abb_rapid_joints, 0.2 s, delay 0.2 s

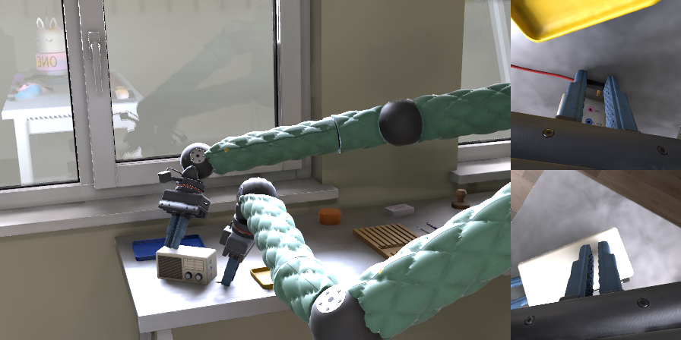R joints 79 2 -87 38 -68 62 -62, 1033 158 885, 1 58 -81, 100 -2 0, 8. L joints 52 28 -58 90 -142 89 -118, 897 137 815, 34 8 -94, -25 97 -1, 21. Torso joints 692. Camera 122 1396 1449, 47 -85 -25, -88 -48 -3
T_ROB_R: MoveAbsJ [78.5,2.4,-87.3,38.3,-67.6,62.1,-62.5], vmax, fine, tool0;
T_ROB_R: g_MoveTo 7.6;
T_ROB_L: MoveAbsJ [52.0,28.5,-58.1,89.8,-141.7,89.3,-118.0], vmax, fine, tool0;
T_ROB_L: g_MoveTo 21.0;
Set_torso [691.7];

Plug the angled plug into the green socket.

T_ROB_R: MoveAbsJ [78.1,1.8,-87.7,37.4,-67.9,62.3,-62.6], vmax, fine, tool0;
T_ROB_R: g_MoveTo 8.8;
T_ROB_L: MoveAbsJ [53.2,28.9,-57.8,90.6,-140.1,90.2,-118.9], vmax, fine, tool0;
T_ROB_L: g_MoveTo 15.6;
Set_torso [690.7];
